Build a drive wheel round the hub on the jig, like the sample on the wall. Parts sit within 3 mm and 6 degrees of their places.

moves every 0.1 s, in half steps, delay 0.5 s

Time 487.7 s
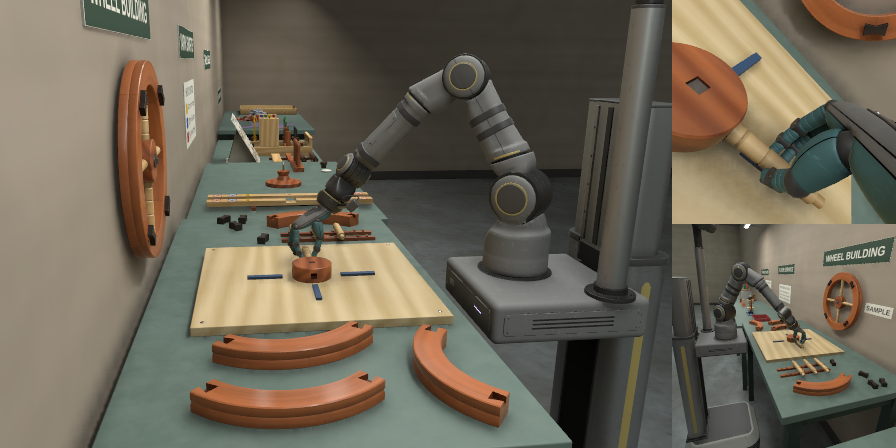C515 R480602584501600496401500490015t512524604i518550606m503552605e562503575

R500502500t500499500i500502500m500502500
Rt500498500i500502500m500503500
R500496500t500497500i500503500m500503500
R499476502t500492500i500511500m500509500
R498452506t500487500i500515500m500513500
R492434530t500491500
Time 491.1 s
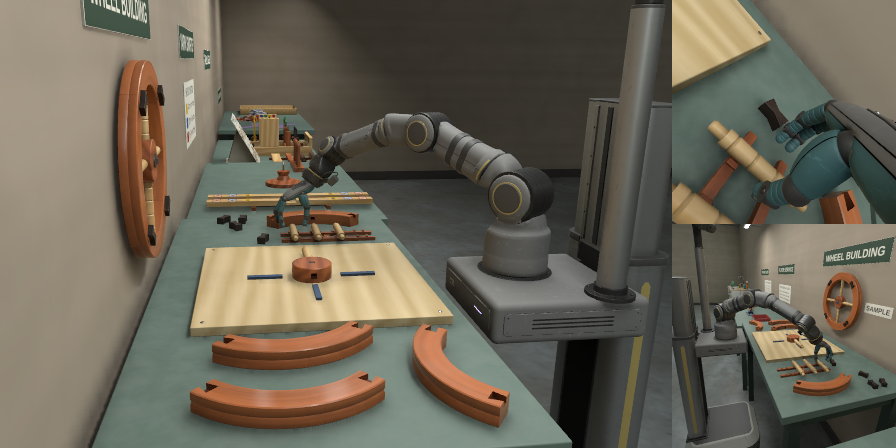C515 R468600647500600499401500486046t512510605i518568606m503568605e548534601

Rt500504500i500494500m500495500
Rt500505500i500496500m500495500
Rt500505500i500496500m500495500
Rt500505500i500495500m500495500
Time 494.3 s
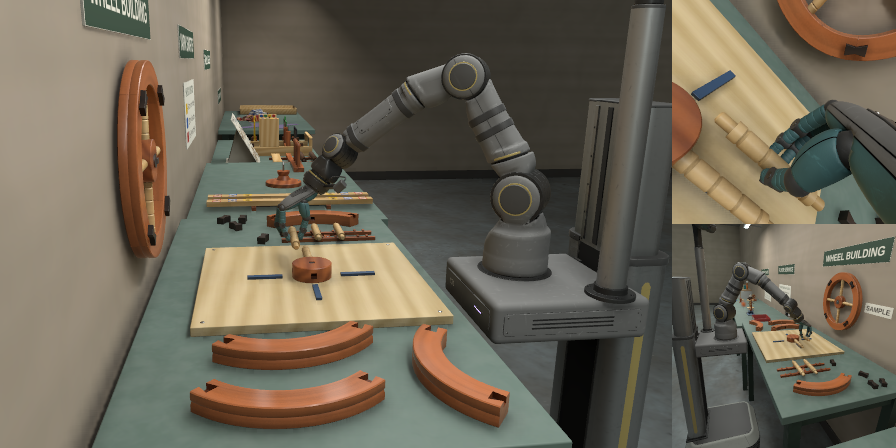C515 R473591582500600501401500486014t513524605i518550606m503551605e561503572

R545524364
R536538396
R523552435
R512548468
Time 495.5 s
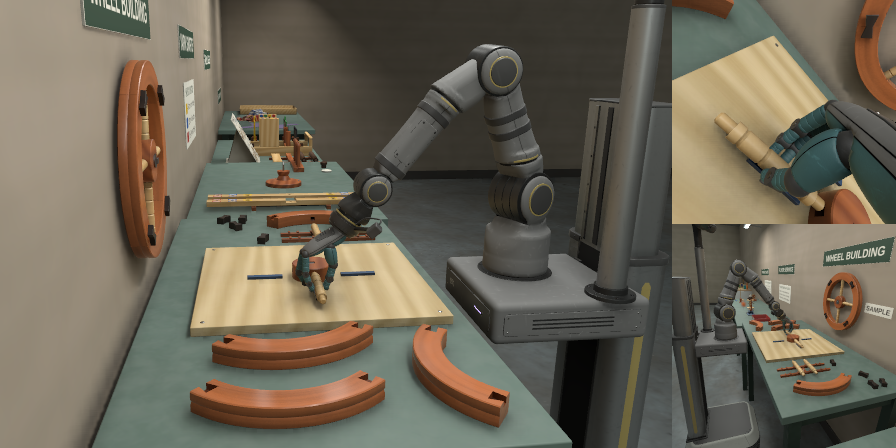C515 R488601532500600501401500486014t512524605i518550606m504551605e569499548

R496502505496512499500t502512497
R496502505496512499500
R497500503
hold
hold
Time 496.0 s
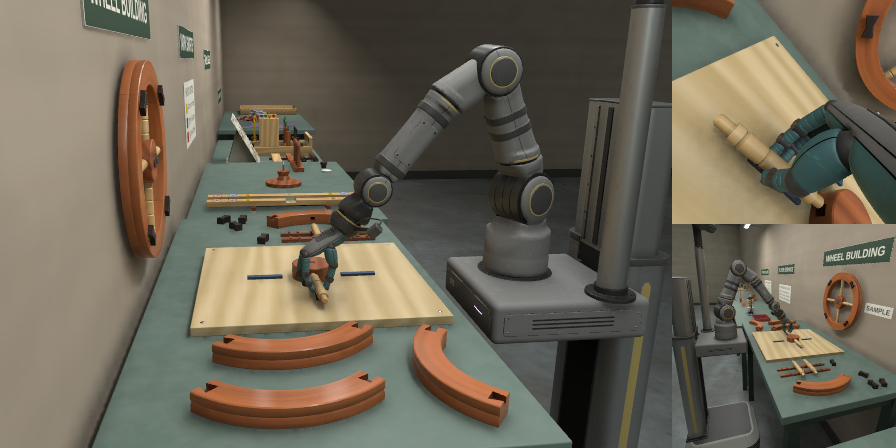C515 R488601532500600500401500486014t511524605i518550606m504551605e569499548

hold
hold
hold
R500500503t503512497
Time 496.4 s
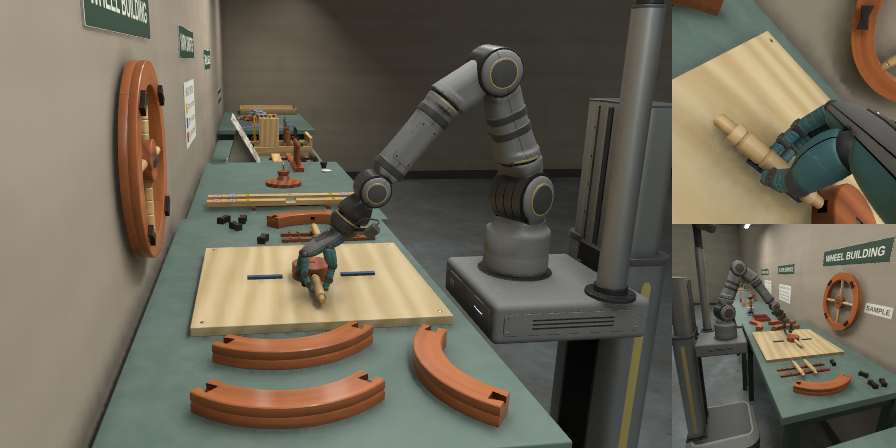C515 R488601533501600498400500491014t512524605i518550606m504551605e569499547

hold
hold
R499500502
hold
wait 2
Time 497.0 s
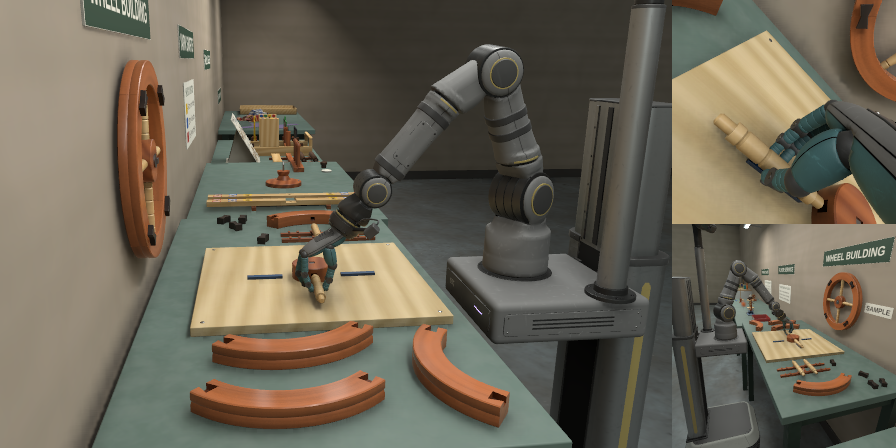C515 R488601533500600498400500492014t512524605i518550606m504551605e569499547

R500500503500496500500
R499500504502492501500
R498500506502490501500
R496500507
R496500510
R498500511
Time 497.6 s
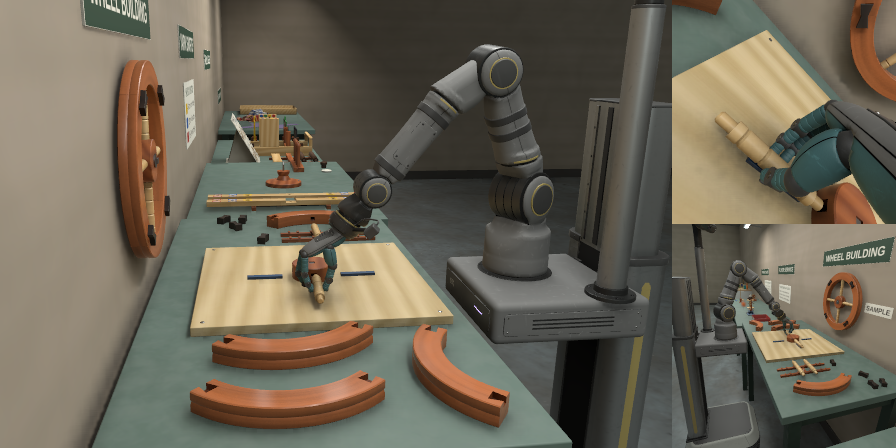C515 R488601533500600498400500492014t513524605i518550606m504551605e568499547

R498500514
R498502514
R497502516
R497502516
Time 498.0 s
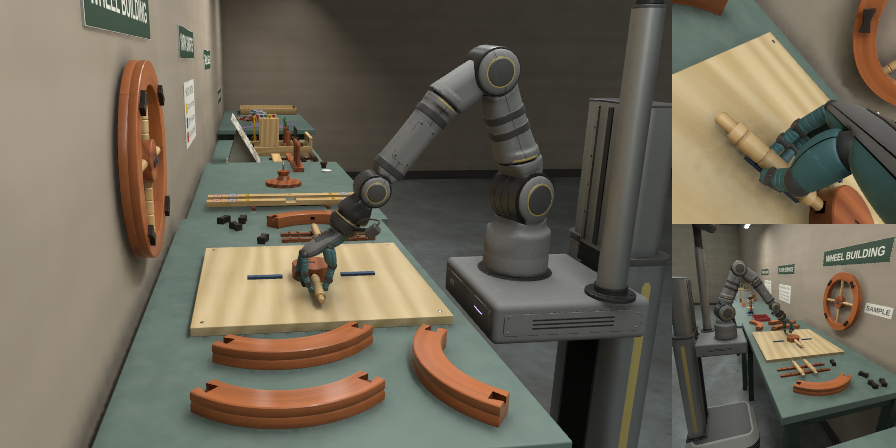C515 R488602534500600499401500487014t513524605i518550606m504551605e568499549

R497500516
R498500514
R498500511
hold
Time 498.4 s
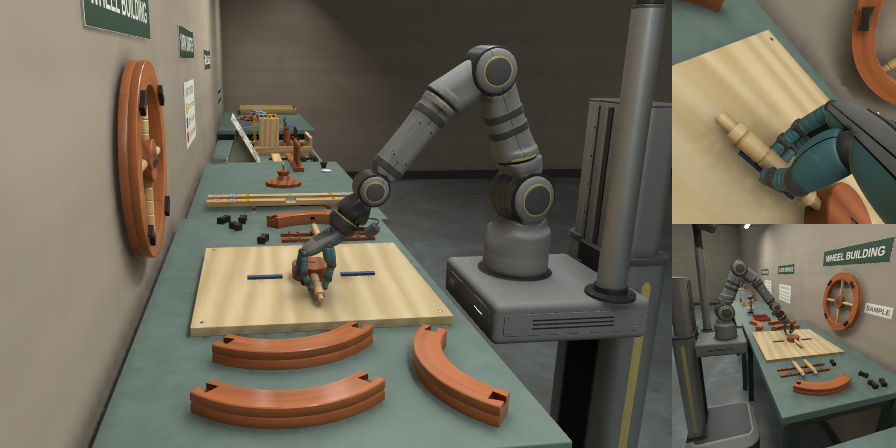C515 R487602536500600499401500487014t513524605i518550606m504551605e567499551

hold
hold
hold
R499502502t500506499i500496499m500498500
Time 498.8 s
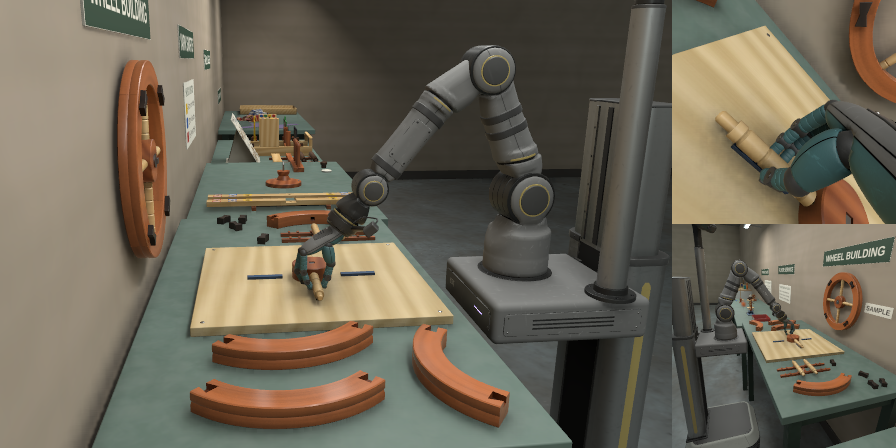C515 R487602538500600499401500487014t513524605i518550606m504551605e567499553

Rt499500500i500499500m500499500
Rt500499500i500501500m500501500
Rt500499500i500502500m500502500
Rt500498500i500502500m500503500
R502496501t500497500i500503500m500503500
R500472503t500493500i500510500m500508500
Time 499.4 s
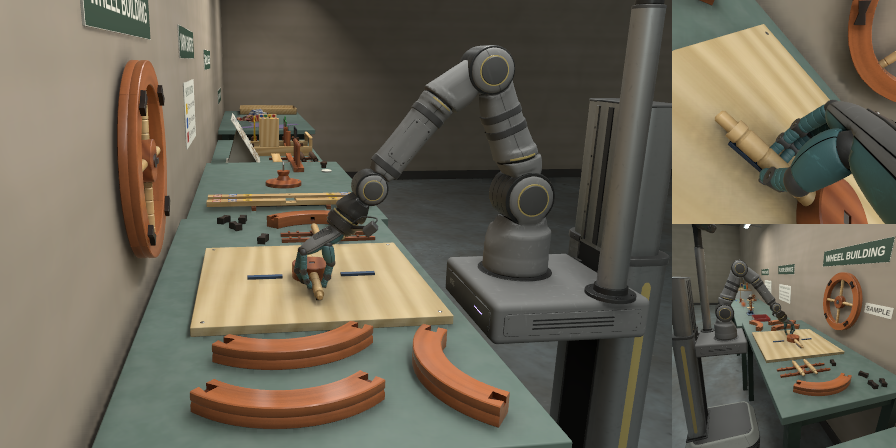C515 R487602538500600499401500487015t513523605i518551606m504551606e567499554

R496446510t500489499i500514499m500513499
R487430542i500513499m500512499
R477430581t500495500
R470448622t500498500i500503500e513496540
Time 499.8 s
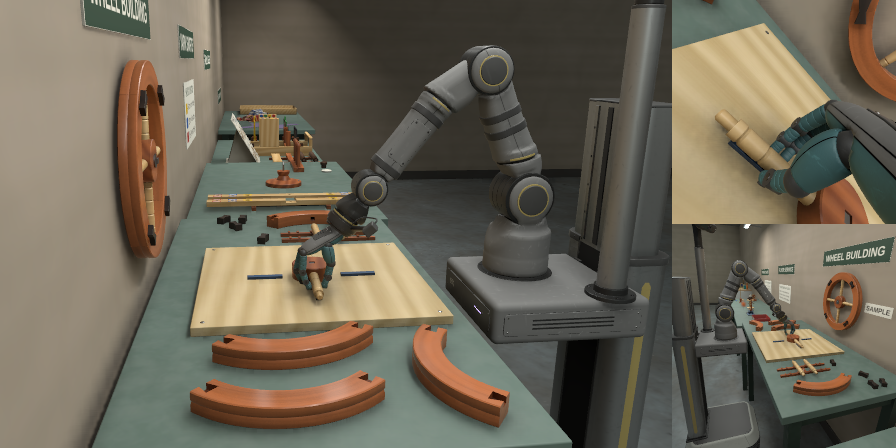C515 R487602539500600499401500487020t513521605i518553606m504554606e566499554

R467468647
R472486659
R477494666
R486498668
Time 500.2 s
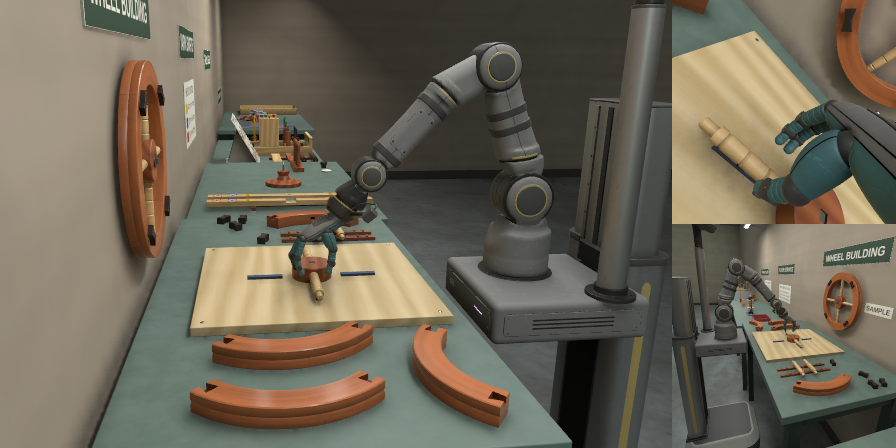C515 R486594542500600499401500487043t513511604i518567605m504566605e571498556

R493500669
R504500668
R513500668503498500500
R521500667
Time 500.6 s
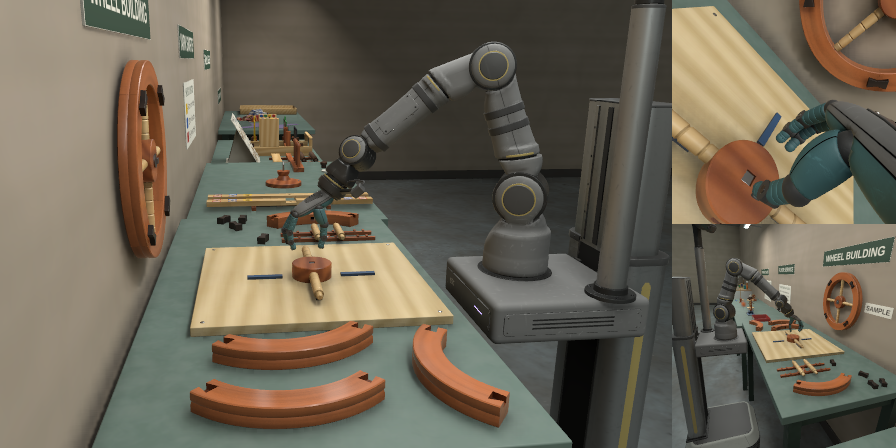C515 R481589565500600499401500487045t513510604i518568605m504568605e571498563

R530500667
R538500663
R548500661
R554504657
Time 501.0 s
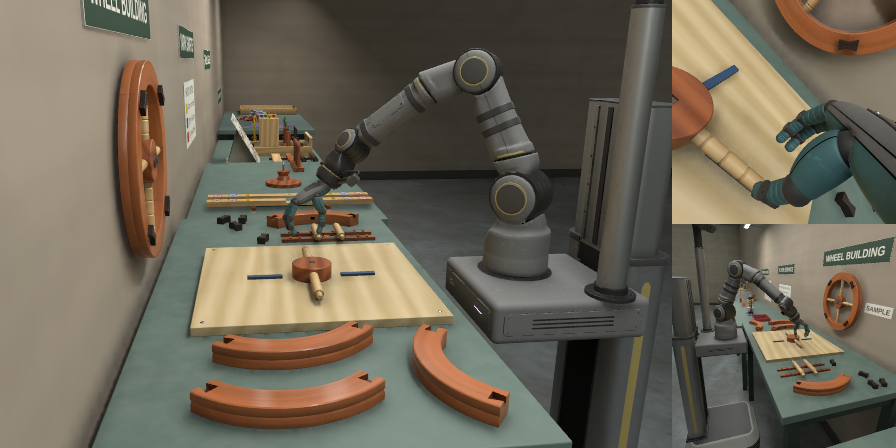C515 R480589592500600499401500487045t513510604i518568605m504568605e567500573

R561510652
R560526635
R556542615
R539556577
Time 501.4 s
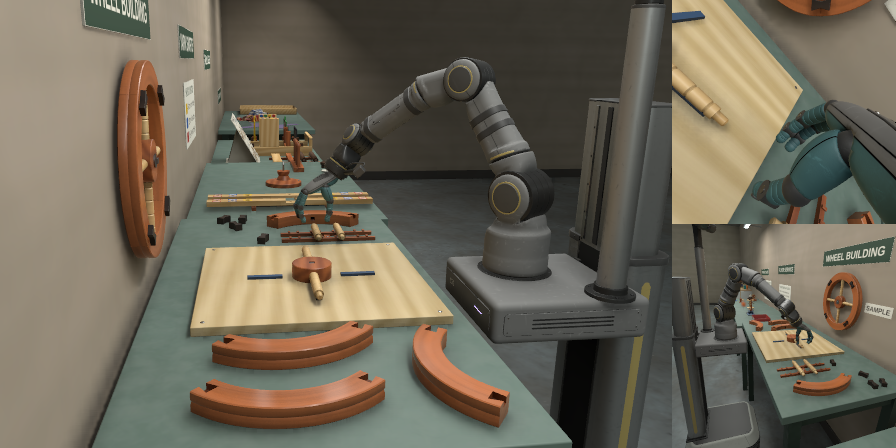C515 R485589620500600499401500486045t513510604i518568605m504568605e565505583

R523560544
R508544518
hold
hold
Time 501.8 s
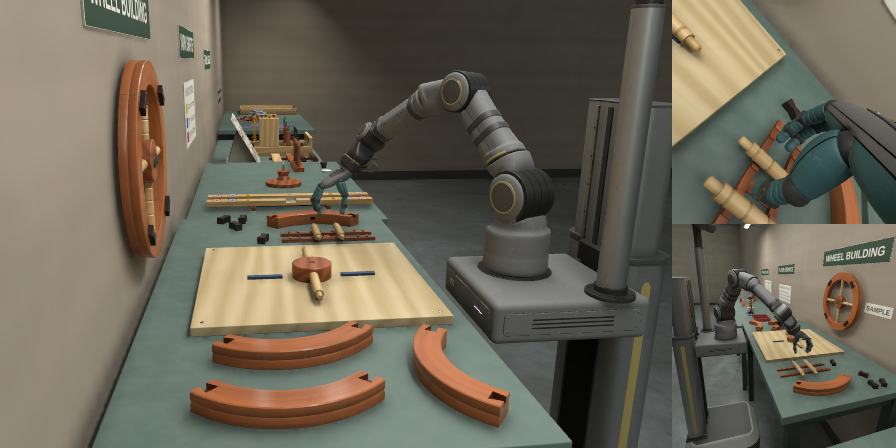C515 R494591644500600499401500486045t513510604i518568605m504568605e566512595

hold
hold
hold
hold
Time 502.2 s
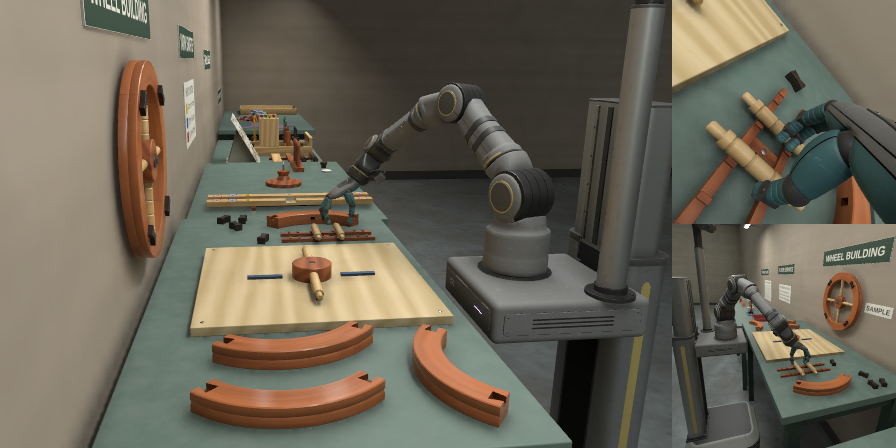C515 R499600652500600499401500486045t513510604i518568605m504568605e565518602

hold
R500500497
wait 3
R498514499502498501500t500504500i500497500m499498501
R498528499t500506500i500495500m499496501
R498534499i500495500m500495500
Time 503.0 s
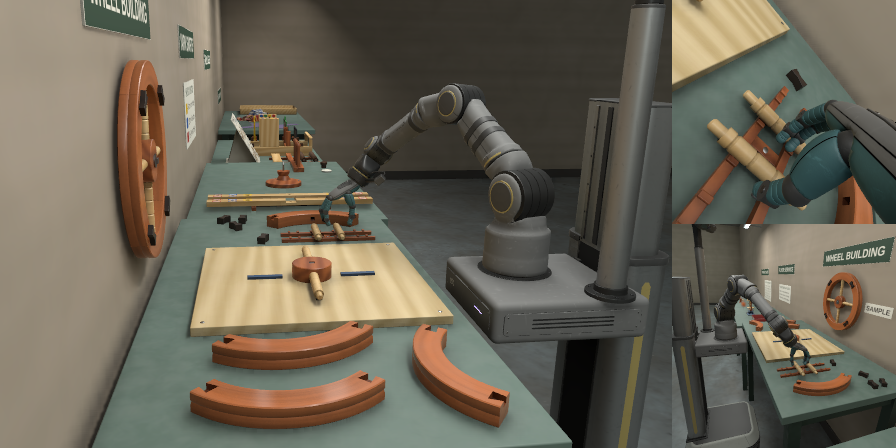C515 R499600652500600500401500486045t513510604i518568605m504568605e565519602

R498526499t500505500i500495500m500495500
R498514499t500504500i500495500m500495500
Rt500504500i500495500m500495500
R500502500t500504500i500495500m500495500
Rt500504500i500495500m500495500
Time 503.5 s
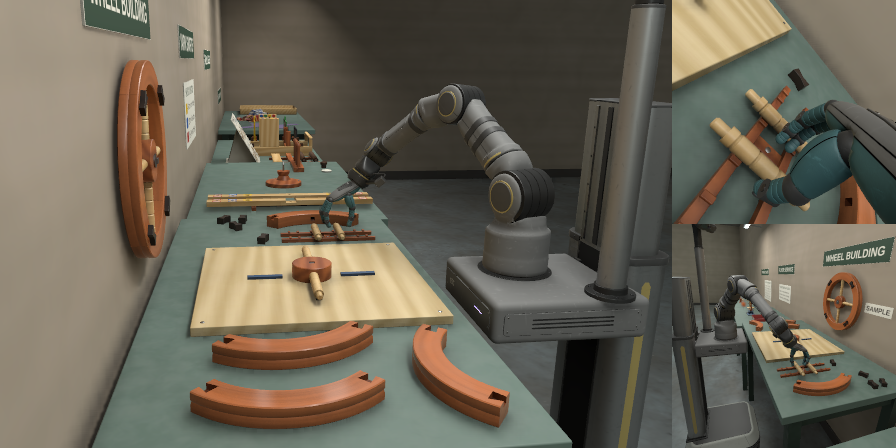C515 R499602652500600500401500485040t513513605i518566605m503566605e565519603

Rt500504500i500495500m500495500
Rt500504500i500495500m500495500
Rt500504500i500495500m500495500
Rt500505500i500495500m500495500
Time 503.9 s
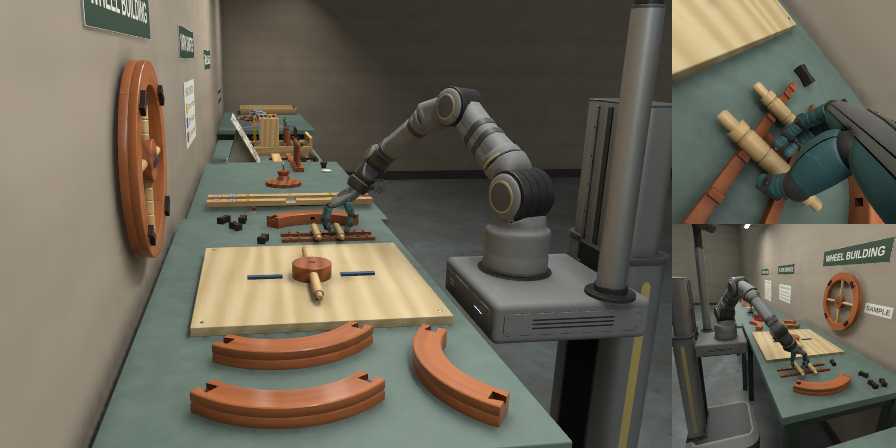C515 R498605652500600500401500485029t513518605i518560605m503560605e565521604

Rt500502499i500498499m500499499
Rt500506498i499496498m500498498
Rt500510497i499494498m500497498
Rt501512497
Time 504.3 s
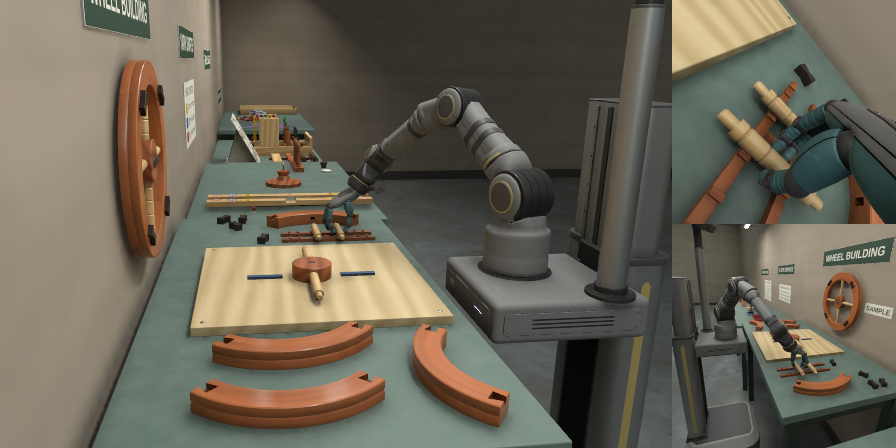C515 R499606652500600500401500485019t513523605i518554605m503554605e565521604

Ri500493498
Rm500496499
R498486499500498500500
R498460499500496500500
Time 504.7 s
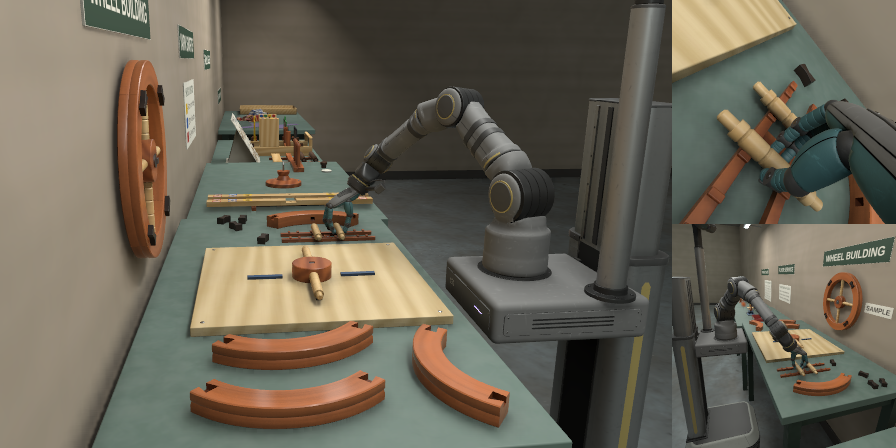C515 R499605652500600500401500485016t513524605i518552605m503552605e565521604

R502436483500484500500
R507424456500468500500
R513432418500450500500
R518452388500438500500
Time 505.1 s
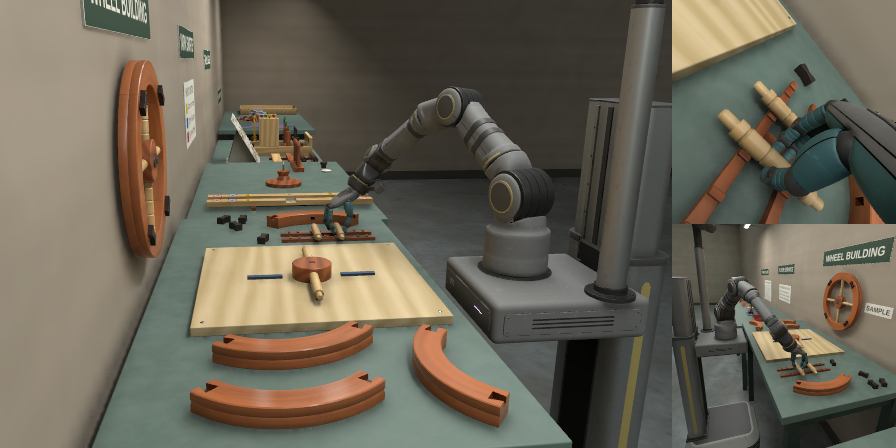C515 R499606652500600500401500485015t513525604i518552605m503552605e565521604

R521472367498432499500
R523488358498430499500
R523496355498430499500
R524500354498428499500
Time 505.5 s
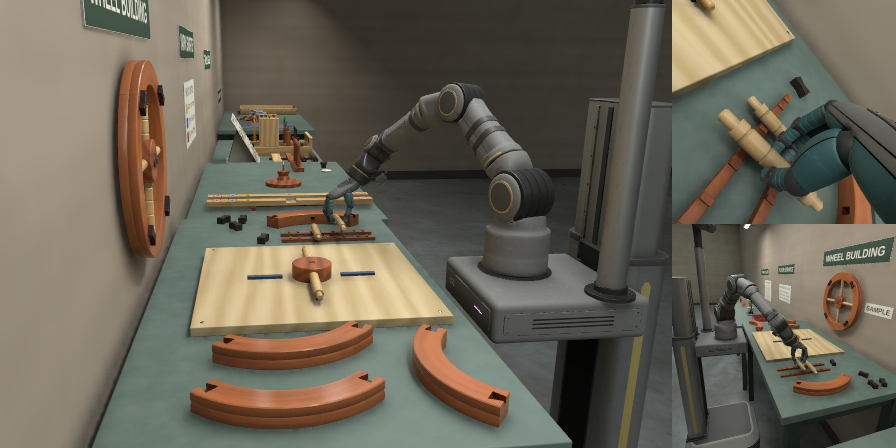C515 R499598650499600500402500478014t513525604i518552605m503552605e566517601

R523500352498428499500
R524500351498428499500
R524500351498428499500
R524502354498428499500
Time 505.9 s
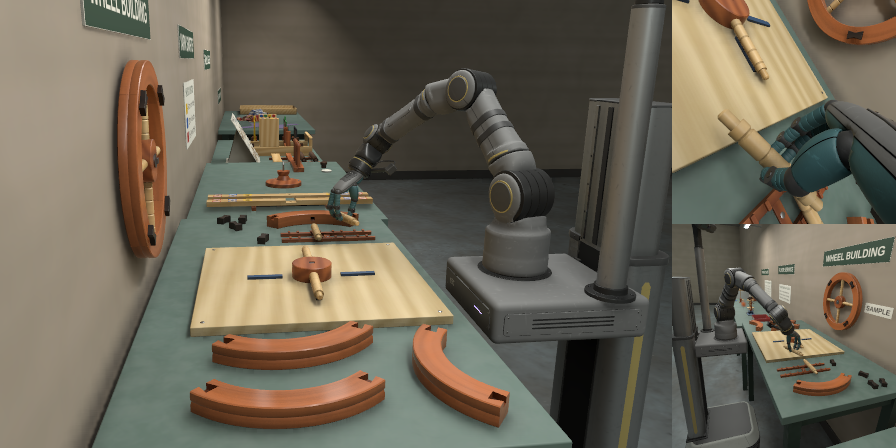C515 R502591630500600500416500445014t513525604i518552605m503552605e569510595

R524502354498428499500
R523504355498430499500
R522514365498434499500
R520528382500440500500
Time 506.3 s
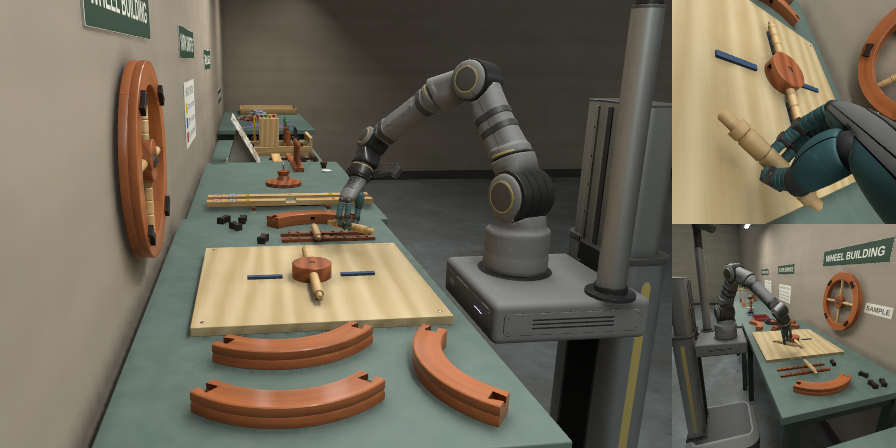C515 R506591607500600500444500417014t513525604i518552605m503552605e571505587

R514544414500450500500
R508552448500466500500
R504546477498480499500
hold
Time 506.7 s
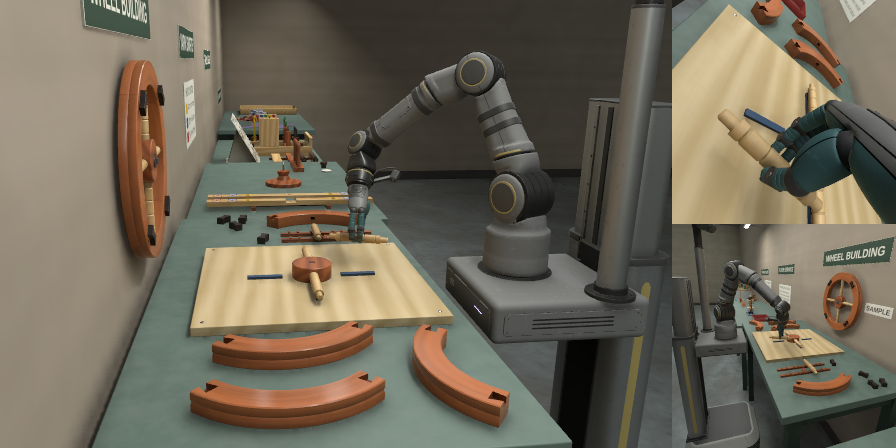C515 R510591583500600500482500402014t513525604i518552605m503552605e571502580

R500512500
hold
hold
hold
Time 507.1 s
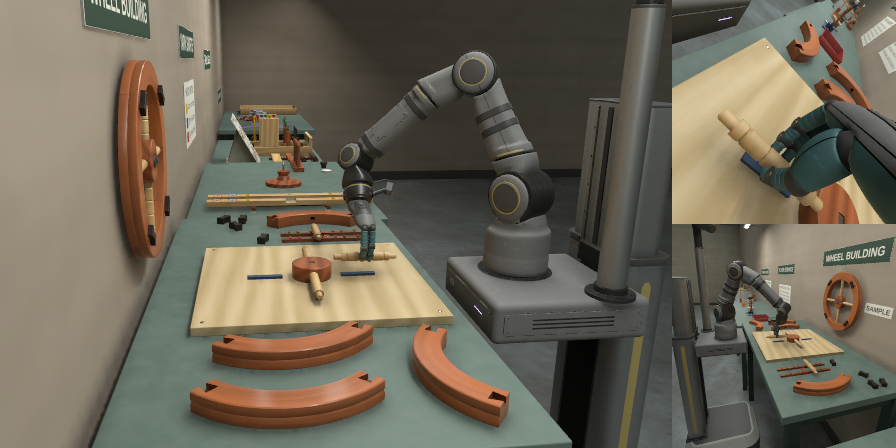C515 R513597566500600500512500401014t513525604i518552605m503552605e567502578

hold
hold
hold
R499500502
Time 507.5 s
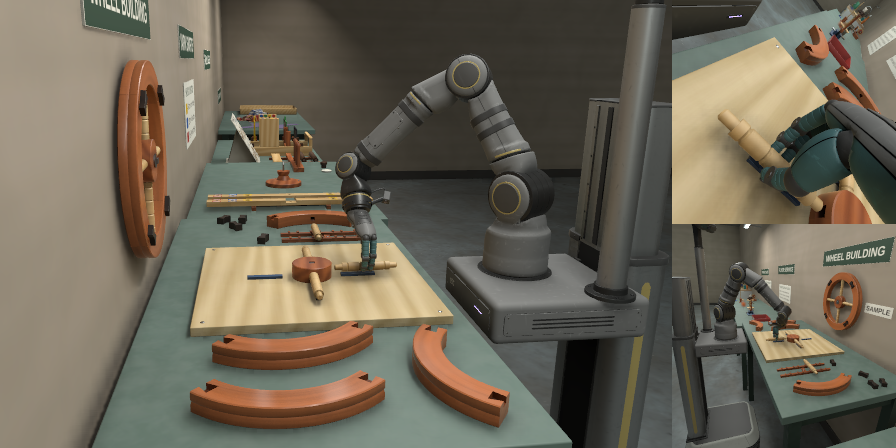C515 R513601566501600500516500401014t513525604i518552605m503552605e565504580

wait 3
R496502499502502501500
R493504499
R491504498
R491504498
R490502499
R487502499499500502500
R486500498
R486500498
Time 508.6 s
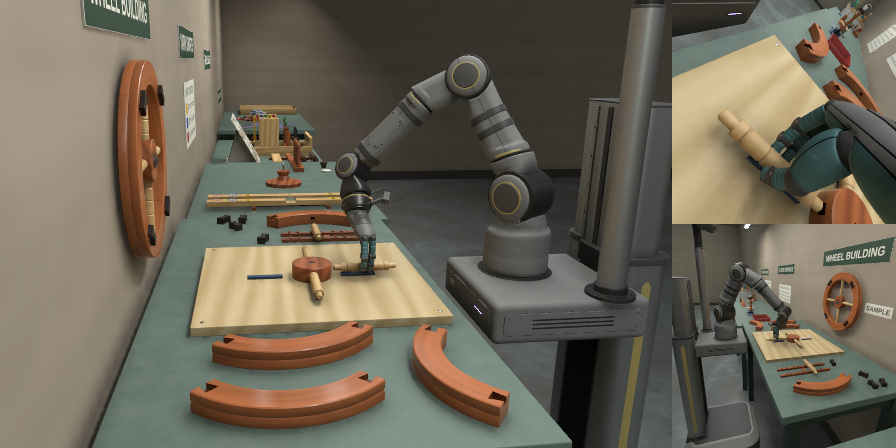C515 R513601566500600500515500401014t513525604i518552605m503552605e564504580

R484500497
R484500500
R484500500
R487500499
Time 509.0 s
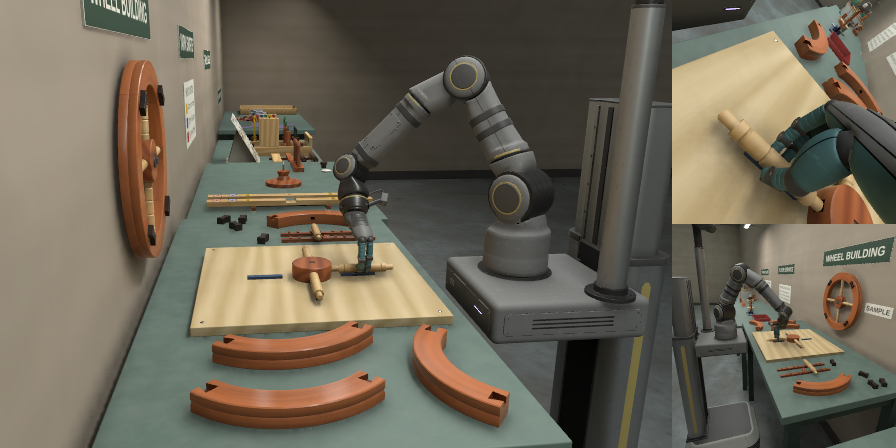C515 R511602565500600500515500401014t513525604i518551605m503552605e563505581

hold
hold
hold
R497502500t500508498i499495498m501497499
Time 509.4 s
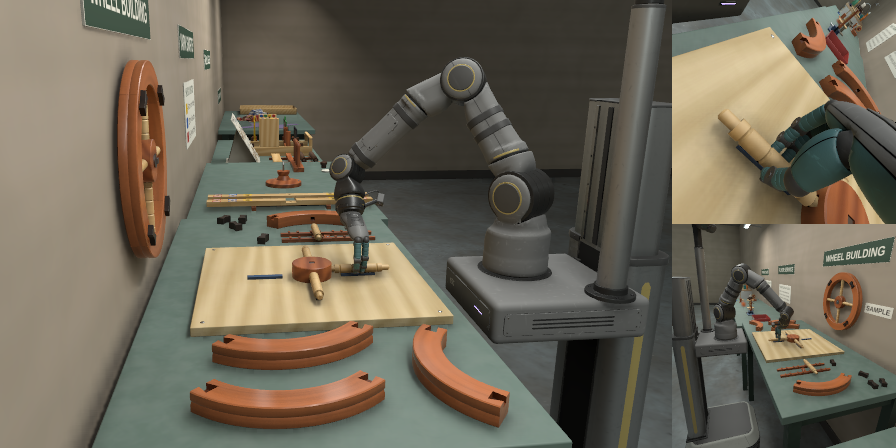C515 R509602565499600500515500401014t513525604i518551605m503552605e562506581

Rt500503500i500498500m500499500
Rt500499500i500501500m500501500
Rt500499500i500501500
R500502500t500498500i500502500m500502500
R500496500t500498500i500503500m500503500
R499472502500504500500t500495500i500507500m500507500
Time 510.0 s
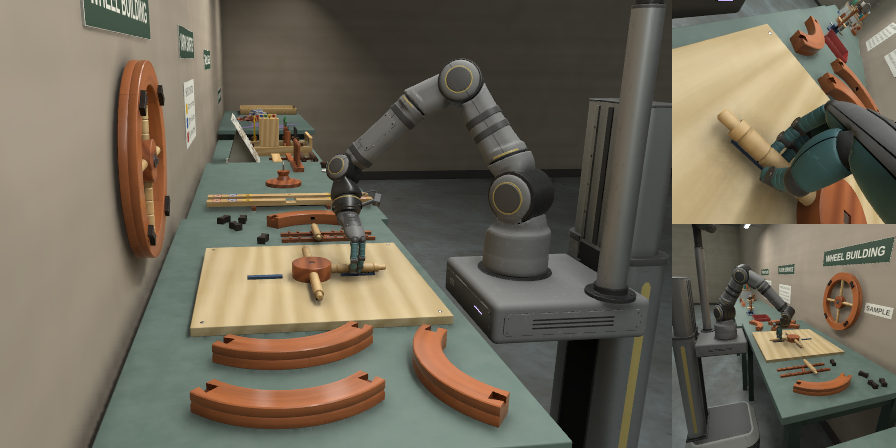C515 R507602565499600500515500401014t513525604i518551605m503552605e561506582

R496444510500512500500t500490500i500511500m500511500
R489428540500530500500t500489500i500512500m500512500
R477430578500548500500
R467448617498564499500
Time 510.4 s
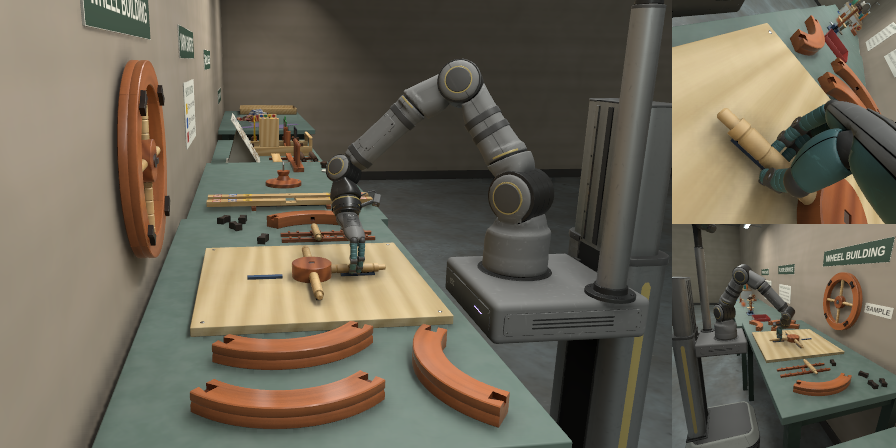C515 R507602565499600500514500401018t513523605i518553605m503553605e561507582

R460470640498572499500
R458488652498576499500
R457496656501576498500
R455498658500576500500
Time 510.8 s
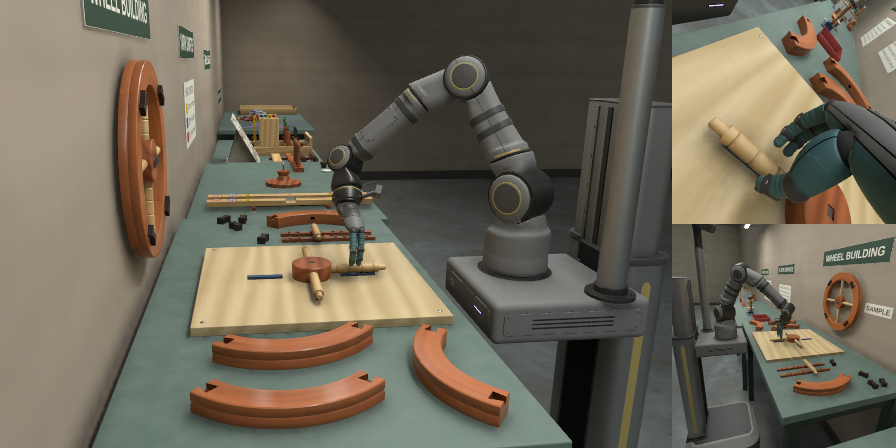C515 R507596566499600500509500400037t513514605i518564606m503564606e564504580

R455500658500576500500
R455500658500576500500
R455502658500576500500
R455504658503578500500
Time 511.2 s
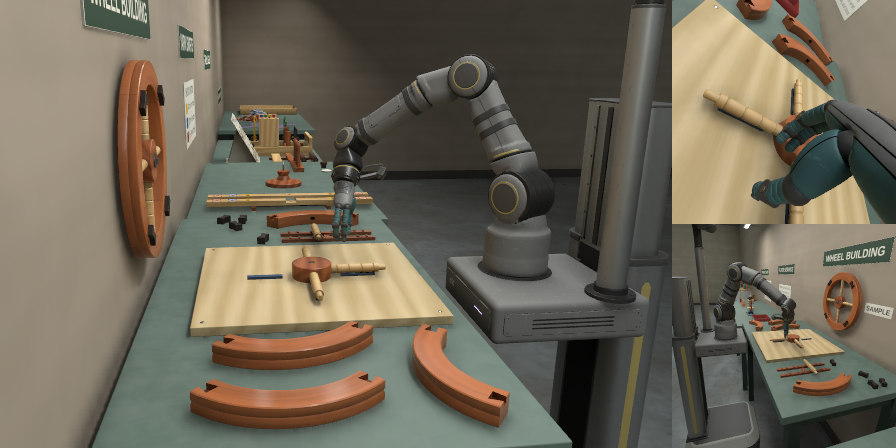C515 R501589587500600499471499404045t513510605i518568605m503568606e567504583

R456510653502576501500
R458524642503572500500
R463540622502566501500
R474556584502552501500
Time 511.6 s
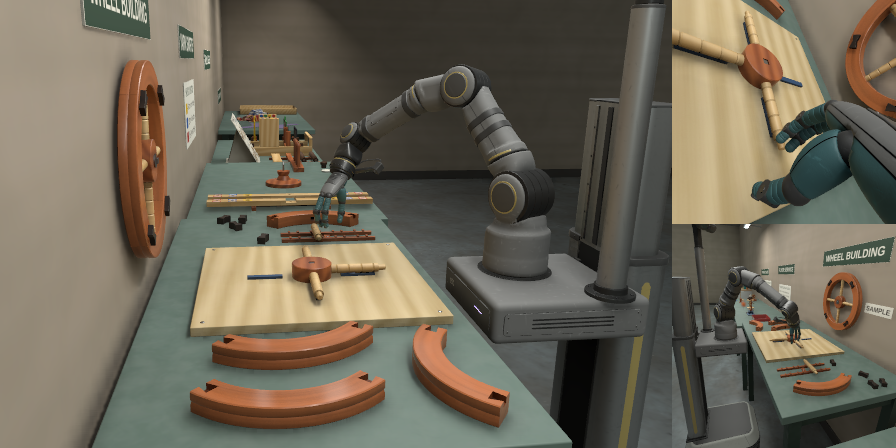C515 R493589613500600499433499425045t513510605i518568605m503568606e565510591

R485562548502538501500
R491546519
R496526505
hold
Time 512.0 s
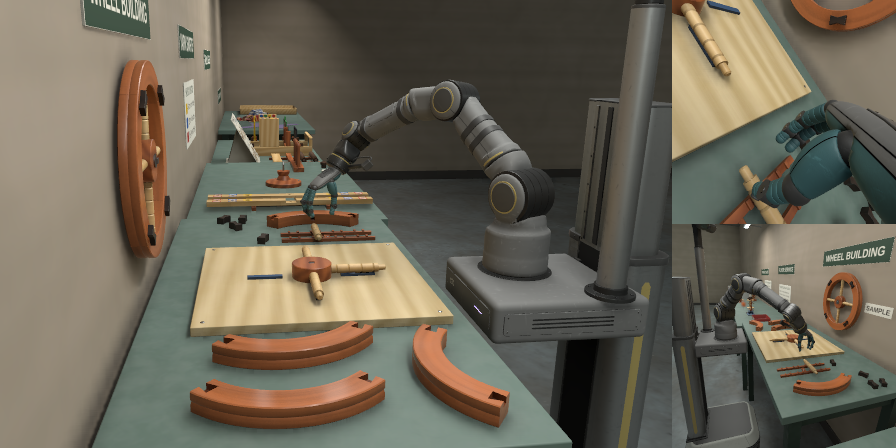C515 R487590638500600499408500460045t513510605i518568605m503568606e561518599

hold
hold
hold
hold
